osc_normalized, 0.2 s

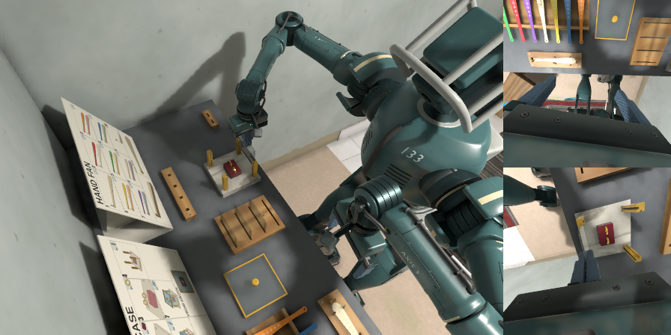R 376 -291 922, 0 1 -100, 98 20 0, 2. L 307 173 1070, 0 0 -100, 0 -100 0, 110. Base. Camera 622 386 1768, -22 -55 -81, -95 32 4

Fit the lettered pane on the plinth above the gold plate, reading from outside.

[0.001, -0.001, -0.130, 0.000, 0.000, 0.000, 0.99, 0.000, 0.000, 0.000, 0.000, 0.000, 0.000, -1.00, 0.000, 0.000, 0.000]
